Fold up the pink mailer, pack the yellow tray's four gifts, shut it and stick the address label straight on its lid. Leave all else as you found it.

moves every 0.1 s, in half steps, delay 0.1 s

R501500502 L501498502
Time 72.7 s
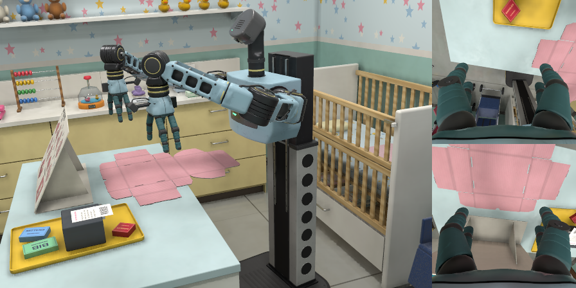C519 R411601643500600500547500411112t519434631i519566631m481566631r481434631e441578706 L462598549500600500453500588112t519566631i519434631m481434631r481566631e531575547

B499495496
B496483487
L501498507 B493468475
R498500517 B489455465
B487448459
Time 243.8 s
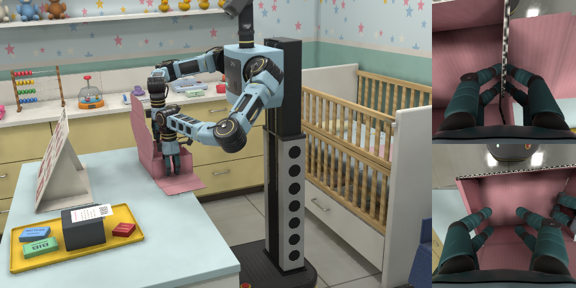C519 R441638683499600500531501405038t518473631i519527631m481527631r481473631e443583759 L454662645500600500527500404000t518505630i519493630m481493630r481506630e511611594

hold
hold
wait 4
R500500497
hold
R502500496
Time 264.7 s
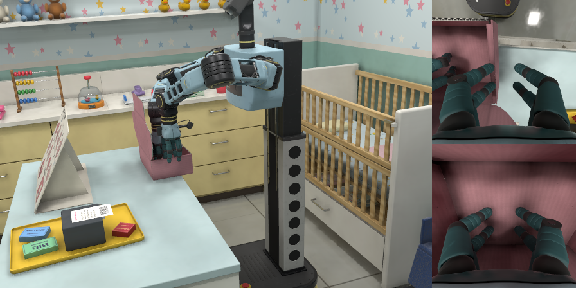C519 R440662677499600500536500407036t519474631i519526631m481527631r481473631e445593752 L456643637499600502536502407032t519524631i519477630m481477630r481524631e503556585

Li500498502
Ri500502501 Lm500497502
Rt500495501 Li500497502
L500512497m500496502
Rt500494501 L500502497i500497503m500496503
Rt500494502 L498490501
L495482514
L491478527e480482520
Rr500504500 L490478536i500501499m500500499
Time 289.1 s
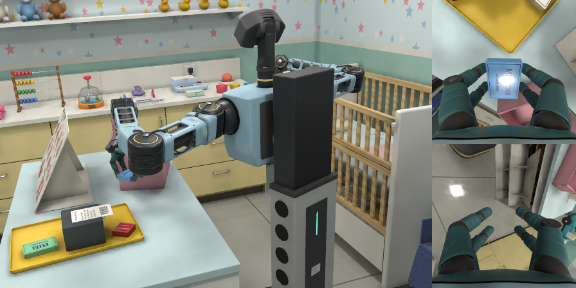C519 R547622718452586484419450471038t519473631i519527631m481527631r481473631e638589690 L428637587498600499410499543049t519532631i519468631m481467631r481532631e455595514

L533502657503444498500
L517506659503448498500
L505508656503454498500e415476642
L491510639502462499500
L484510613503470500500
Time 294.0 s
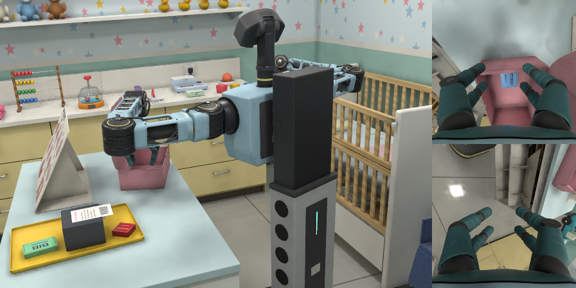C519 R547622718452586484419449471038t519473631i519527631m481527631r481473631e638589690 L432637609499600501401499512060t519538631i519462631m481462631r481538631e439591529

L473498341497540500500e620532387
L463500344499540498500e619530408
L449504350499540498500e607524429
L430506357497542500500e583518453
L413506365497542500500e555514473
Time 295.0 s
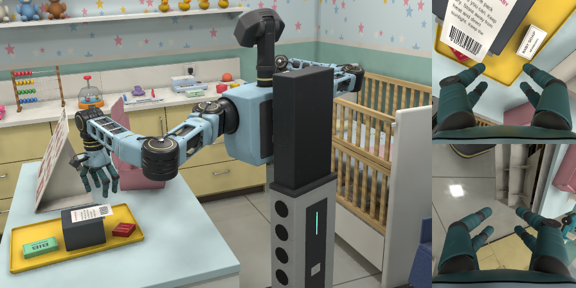C519 R546622718452586484419449471038t519473631i519527631m481527631r481473631e638588690 L405638554501600501422500562060t519538631i519462631m481462631r481538631e464596509

L393506378498540504500e465494517
L393506378498540504500e457490523
L393508378498540504500e446486532
L401506385498538504500e441486538
L416506401497534502500e437486543
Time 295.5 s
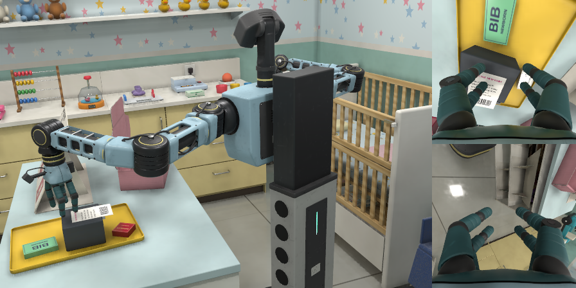C519 R546622718452586484419449471038t519473631i519527631m481527631r481473631e638589690 L383639530501600502442499581060t519538631i519462631m481462631r481538631e455594514

L438504427495524504500
L464502457495514504500
hold
hold
L502498496
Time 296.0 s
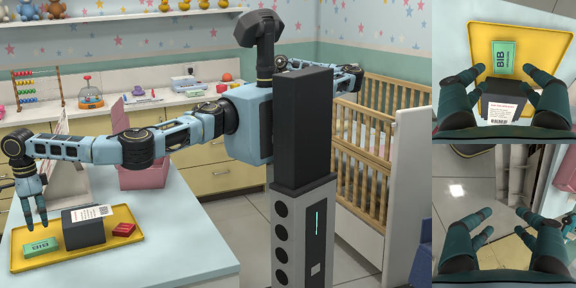C519 R546622718452586484419450471038t519473631i519527631m481527631r481473631e638589690 L373640519501600501453500588060t519538631i519462631m481462631r481538631e448593519

hold
hold
hold
L499518496t500506500i500494500m500494500r500507500
L496540495501502502500
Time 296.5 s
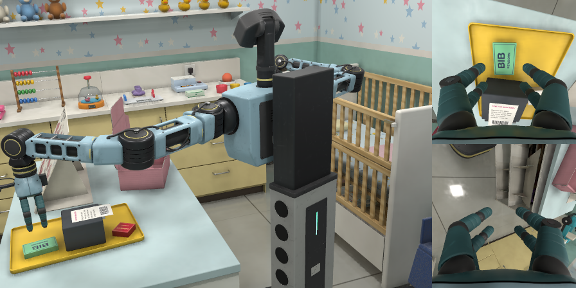C519 R546622718452586484419450471038t519473631i519527631m481527631r481473631e638589690 L373641519500600500453500588062t519539631i519461631m481461631r481539631e449593519

L496568495t500505500
L499586498r500502500
L502586499
L503574498
L503556498
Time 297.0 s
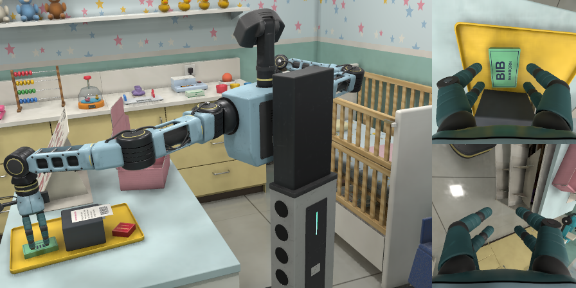C519 R546622718452586484419450471038t519473631i519527631m481527631r481473631e638589690 L372654519500600500454500589071t519544631i519456631m481456631r481544631e448593520

L502540499
L502522499498500501500
hold
hold
hold
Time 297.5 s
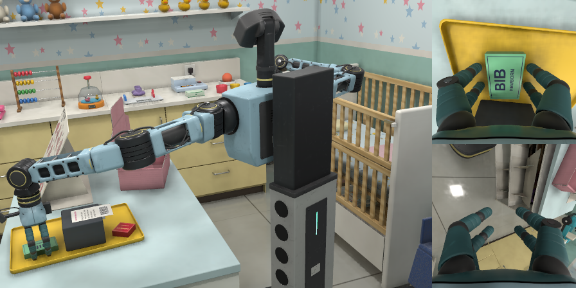C519 R546622718452586484419450471038t519473631i519527631m481527631r481473631e638589690 L372661518500600500454500589071t519544631i519456631m481456631r481544631e448594520

hold
hold
L503498500
L504498502
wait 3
Lt500494500i500505500m500505500r500495500
hold
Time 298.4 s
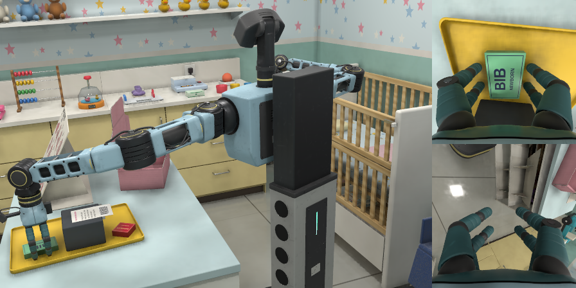C519 R546622718452586484419450471038t519473631i519527631m481527631r481473631e638589690 L372661519500600500454500589070t519543631i519457631m481457631r481543631e448594520

Lt500494500i500505500m500505500r500495500
Lt500495500i500505500m500505500r500495500
Lt500495500i500505500m500505500r500495500
Lt500495500i500505500m500505500r500495500
Lt499500500i500501500m500505500r500495500
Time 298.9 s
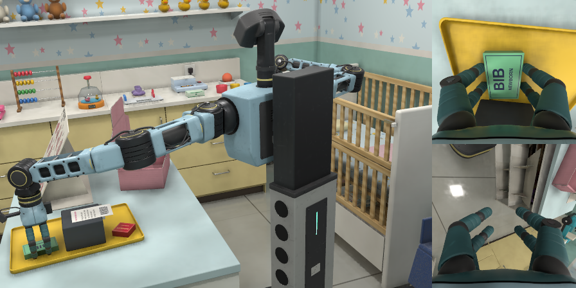C519 R546622718452586484419450471038t519473631i519527631m481527631r481473631e638589690 L372661519500600500454500589056t518535631i519463631m481464631r481536631e448594520

Lt500499500i500502500m500502500r500499500
Lt500494499i500510499m500509499r500491499
Lt500488498i500518497m500517497r500483497
Lt500485497i500522495m500521495r500479495
Li500521496
Lt500487498m500520496r500480496
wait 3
L502494499
L502478499
L502454499e505504496
L503416500
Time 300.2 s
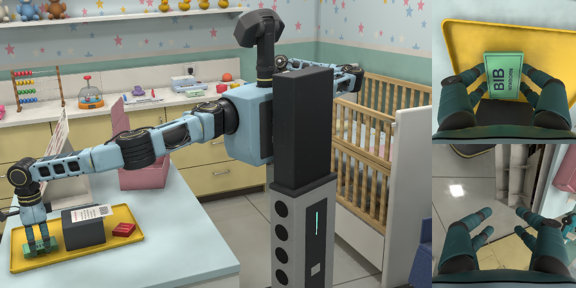C519 R546622718452586484419450471038t519473631i519527631m481527631r481473631e638589690 L372659518500600500454500589052t519533630i519465631m481466631r481534631e448594519

L504384502
L515366513500496500500
L532370531500490500500
L559408560500480500500e535504473
L586450588502470499500e550516464
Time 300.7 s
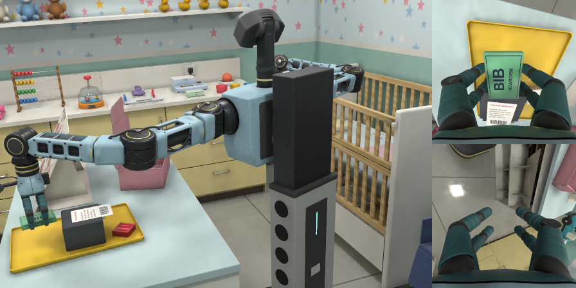C519 R546622718452586484419450471038t519473631i519527631m481527631r481473631e638589690 L376636523499600500450499587052t519533630i519465631m481466631r481534631e452593517

L602482608502462499500e562514459
L612498618500460497500e560502463
L614504621502458496500
L616506623502458496500
L616506623505458496500
